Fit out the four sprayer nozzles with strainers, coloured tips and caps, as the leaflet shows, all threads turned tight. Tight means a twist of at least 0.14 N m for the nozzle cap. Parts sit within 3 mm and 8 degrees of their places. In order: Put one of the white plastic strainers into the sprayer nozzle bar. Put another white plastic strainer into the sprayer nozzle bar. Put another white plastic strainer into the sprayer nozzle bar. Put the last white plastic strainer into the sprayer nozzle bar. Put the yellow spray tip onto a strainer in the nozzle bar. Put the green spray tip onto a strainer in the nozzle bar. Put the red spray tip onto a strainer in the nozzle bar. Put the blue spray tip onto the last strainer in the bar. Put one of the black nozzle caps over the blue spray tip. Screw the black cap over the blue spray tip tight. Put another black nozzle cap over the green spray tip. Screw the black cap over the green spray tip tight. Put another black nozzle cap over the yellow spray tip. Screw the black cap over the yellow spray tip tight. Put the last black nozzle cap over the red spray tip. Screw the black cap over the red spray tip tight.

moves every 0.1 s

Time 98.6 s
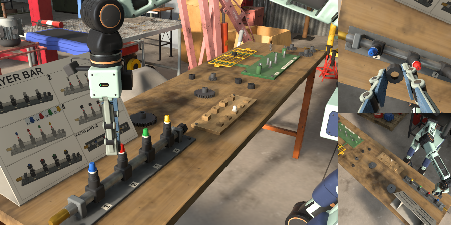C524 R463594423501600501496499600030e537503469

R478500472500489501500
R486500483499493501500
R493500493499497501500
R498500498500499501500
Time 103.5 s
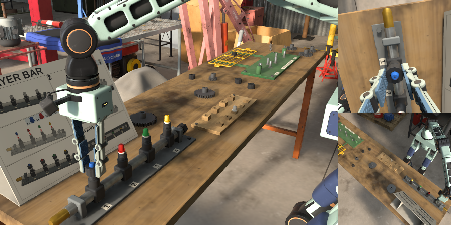C524 R454603416500600501414500551030e534506437

R499501500500524500500
hold
R500500500
R500500500500498500500
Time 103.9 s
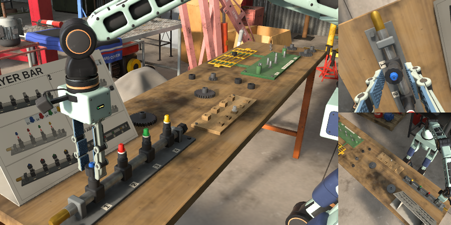C524 R454604416500600501421500562043e534506436

R500500500500484500500
R500500500500468500500e499501509
R500500500500457500500
R500500501500450500500
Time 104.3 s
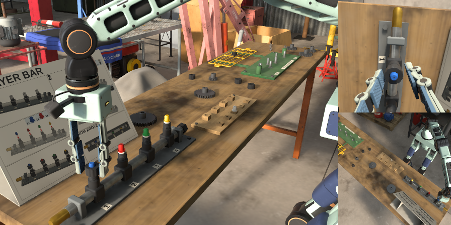C524 R454604416500600501401500515043e534507439

R500500500500446500500
R500500500500445500500
R500500500499444500500
R500500500499445500500
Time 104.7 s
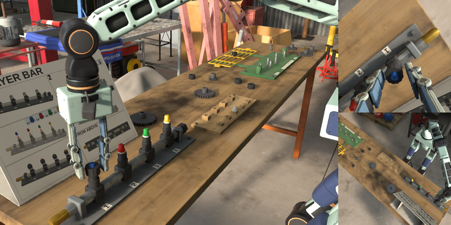C524 R454604416500600501423500436043e533507442

R500500500500445500500
R500500499500446500500
R500500500500445500500e498505510
R500500501500446500500
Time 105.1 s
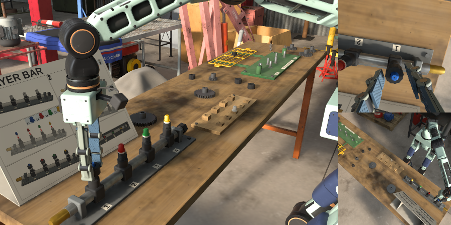C524 R454604416499600501495501400043e533509446

R500500500500446500500
R500500499500445500500
R500500500500445500500
R500500500500445500500
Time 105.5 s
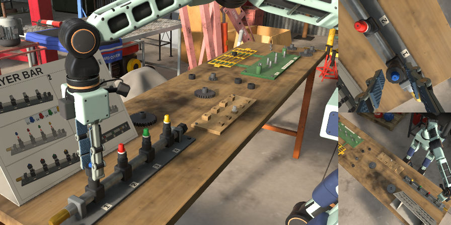C524 R454603416499600501570501429043e532511449

R500500500500445500500
R500500500500444500500e498507508
R500500500500445500500
R500500500500446500500
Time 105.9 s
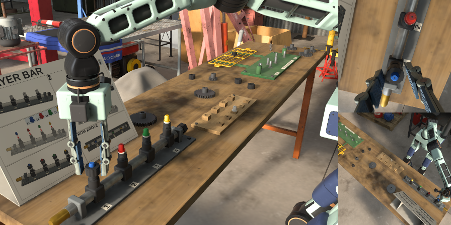C524 R454604416500600501600500505043e531513452

R500500500500445500500
R499500501500446500500
R500500500499445500500
R501501499499445500500e499506507
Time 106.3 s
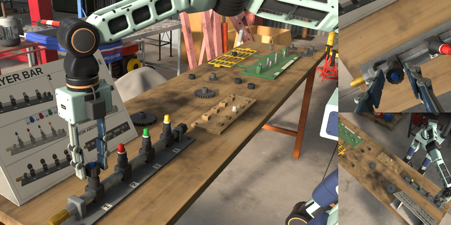C524 R454603416500600500564500577043e531515453

R500500500500445501500
R499500500500446501500
R500500500500451500500
R500501500500461500500
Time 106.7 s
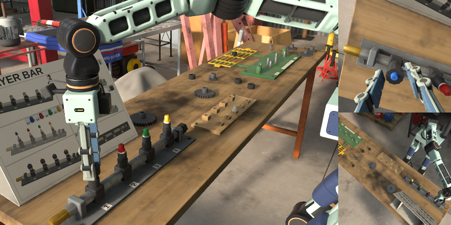C524 R454604416500600500493500600043e531517455

R500500500500477500500
hold
hold
hold
R500501500500500500476
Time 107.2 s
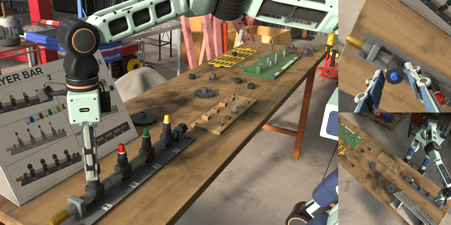C524 R454604416500600500480500598043e530518455

R500501500500503500500
R500501500500517500500e500501501
R500500500500532500500
R500500500500544500500
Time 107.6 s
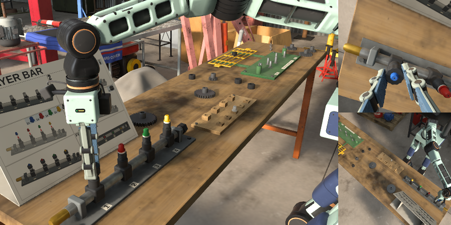C524 R454604416500600500505500600031e531518455

R500500500501552500500
R500500500501555500500
R500500500500555500500e500496497
R500500500500554500500
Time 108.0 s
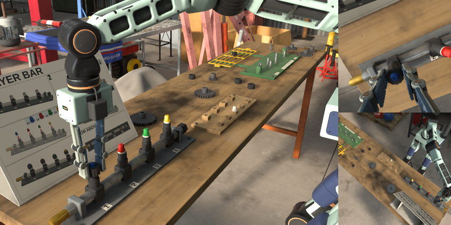C524 R454604416499600500575500566031e531515454

R500500500500556499500
R500500500500555499500
R499500499500554500500e500497495
R499500499500556499500
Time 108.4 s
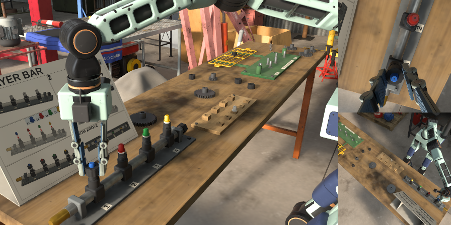C524 R454604416499600500599501489031e532513452

R499500499500555499500
R499500500500554499500
R499500500500555500500
R499500500500556500500
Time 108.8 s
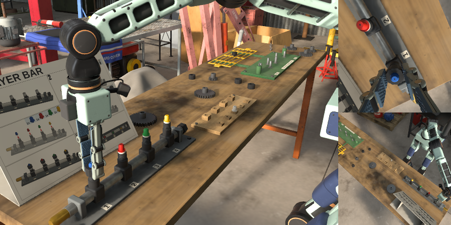C524 R454604416499600501559501419031e532510449

R499500500500555500500e499499494
R498499500500554500500
R498499500500556500500
R498499500500556500500
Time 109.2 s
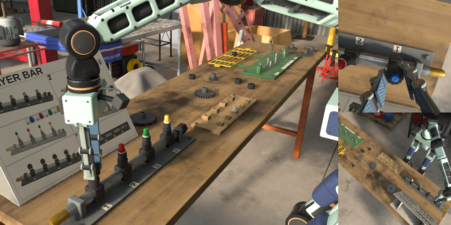C524 R454604416500600501490501401031e533509446

R498499501500555500500
R498499501500555500500
R499499501500555500500
R499499501501555500500
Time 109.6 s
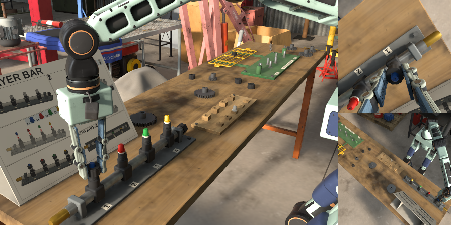C524 R454604416500600500414500449031e533508442

R499499501501556500500e501498494
R499499501501554500500
R499499501501554500500
R499499501501548500500
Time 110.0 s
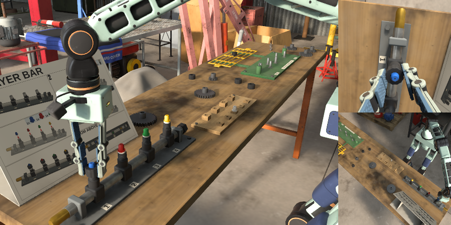C524 R454604416500600500404500529031e534506439

R499499501500539500512
R499499501500523500500
R499500501
R501502500501501499500
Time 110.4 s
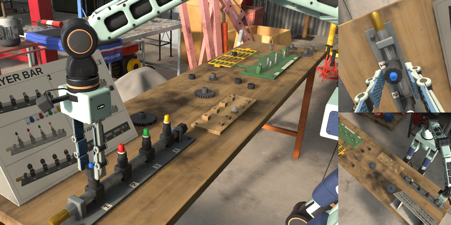C524 R454604416500600500422499562043e534506437

R501501500501497499500
R500500500500484500500
R500500500500468500500
R500500500500455500500
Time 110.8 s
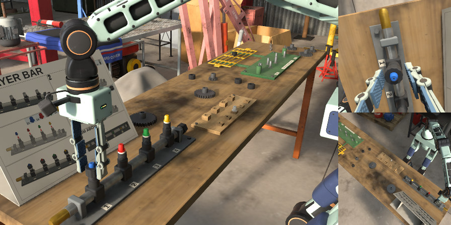C524 R454604416500600501412500548043e534507438

R501500500500449500500
R501500500500446500500
R500500500500446500500e498504511
R500500500500445500500
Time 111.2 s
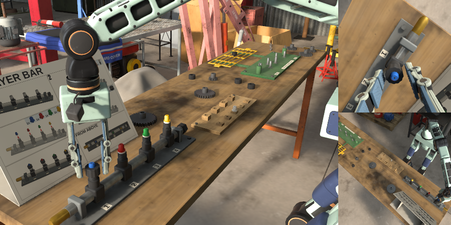C524 R454604416500600501407500464043e533507442

R500500500500445500500
R500500499499444500500
R500501500500446500500
R500500501500445500500
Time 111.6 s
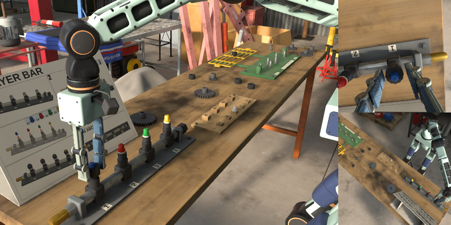C524 R454604416499600501464501407043e533508445

R500500500500445500500
R500500500500445500500
R500500500500445500500
R500500500500446500500e497507508
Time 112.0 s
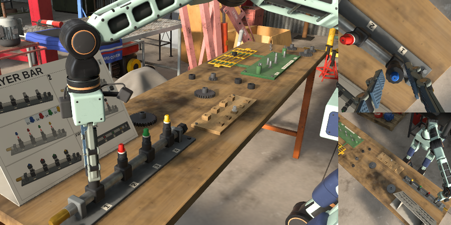C524 R454604416499600501545501411043e532510448

R500500500500444500500
R500500500500445500500
R500500500500445500500
R500500500500445500500
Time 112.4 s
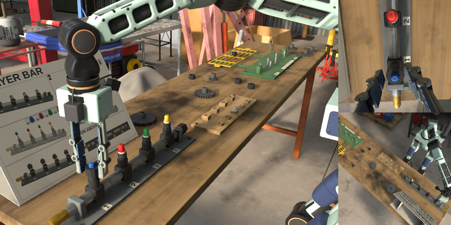C524 R454604416500600500597500474043e531513451

R500500500500446500500
R500500500500445500500e500506507
R500500500500445501500
R500500500500446500500
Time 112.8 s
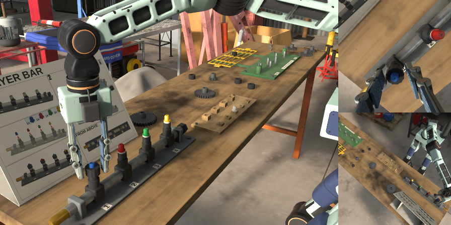C524 R454604416500600501585500553043e531515454

R500500499500445500500
R500500499500445500500
R500500501500446500500e499507505
R500500500499452500500
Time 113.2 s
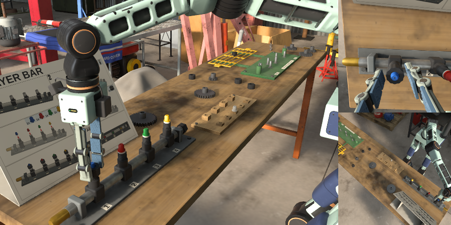C524 R454604416500600501517499598043e531517455

R500501500499461500500
R500500499500478501500
R500500500
R500500500500499500500
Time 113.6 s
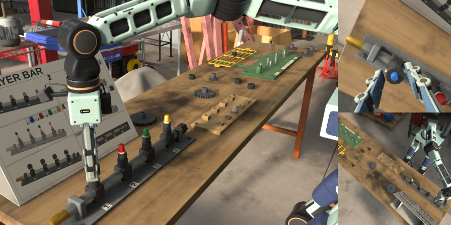C524 R454604416500600501480499598043e530518456

hold
R500500500
R500500500500500500476
hold
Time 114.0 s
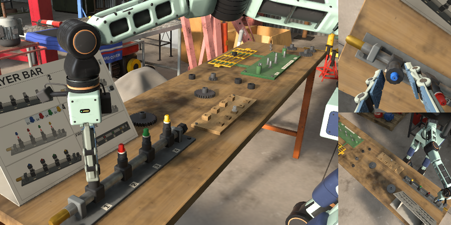C524 R454604416500600501480499598041e530518456

hold
hold
hold
hold
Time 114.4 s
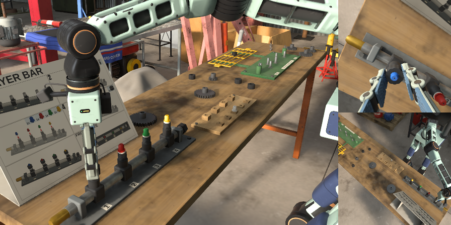C524 R454604416500600501480499598030e530518456

R500500500500503500500
R500500500500516500500
R500500500500532500500
R500500500500545500500
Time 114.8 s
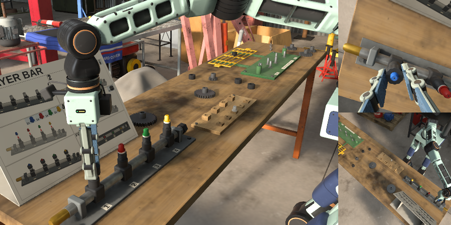C524 R454604416500600500505500600030e531517455

R500500500500551500500e500497498
R500500500500553500500
R500500500500555500500
R499500500500555499500
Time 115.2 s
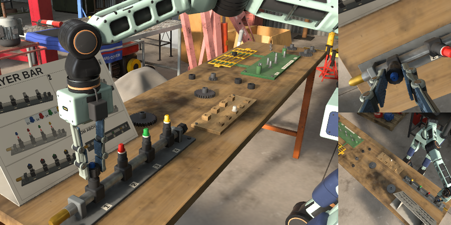C524 R454604416499600500575500566030e531515454

R499500500500555499500
R499500500500555500500e501496497
R499500500500554500500
R499500500500556500500
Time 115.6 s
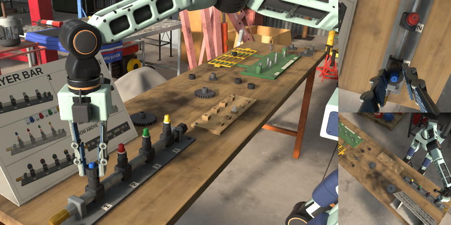C524 R454604416499600500599501488030e531513452

R499500500500555499500
R499500500500555499500
R499500500500555499500
R499500500500554499500e501499495
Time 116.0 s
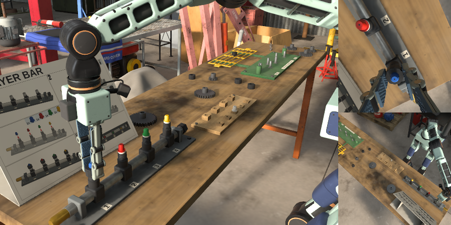C524 R454604416499600501558501419030e532510449

R499500500500555500500
R499500500500556500500
R499500500500555500500
R499500501500555500500
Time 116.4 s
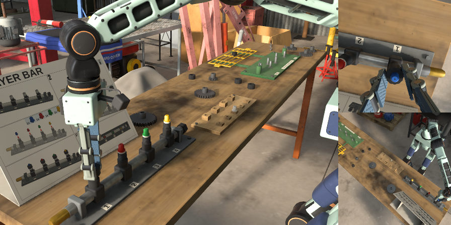C524 R454604416499600501479501402030e533509446

R499500501500555500500
R499500501500555500500
R499500501500555500500e501499496
R499500501500555500500
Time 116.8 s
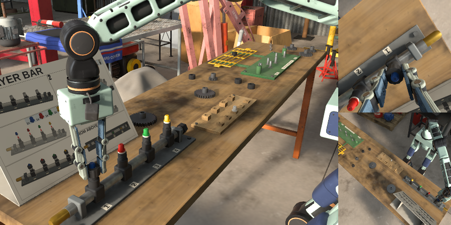C524 R454604416500600501414500450030e533508443

R499500501500555500500
R499500501500554500500
R499500501500554500500
R499500501500549500500
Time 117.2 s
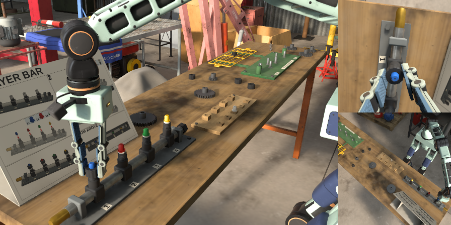C524 R454604416500600501404500529030e534507439

R499500501500540500513
R499500501500522500500
hold
hold
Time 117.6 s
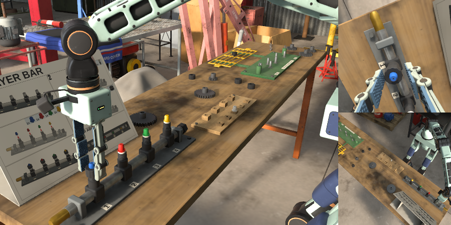C524 R454604416500600500422499563043e534506437

R500501500500497500500
R500500500500484500500
R500500500500468500500
R500500500500455500500
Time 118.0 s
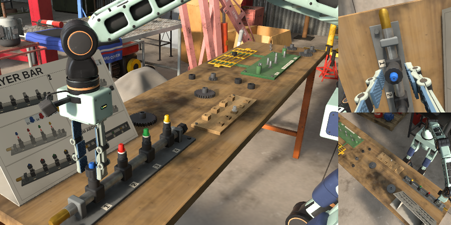C524 R454604416500600500413499548043e534506438

R500500500500449500500
R500500500500447500500e498503510
R501500500500446500500
R500500500500445500500
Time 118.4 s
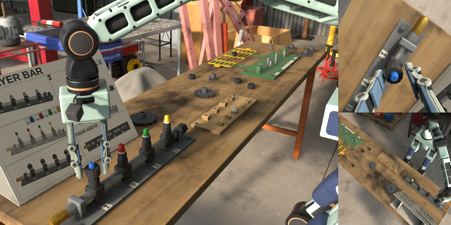C524 R454604416500600501407500464043e533508442

R500500500500444500500
R500500500500445500500
R500500500500446500500
R500500500500445500500e498505510
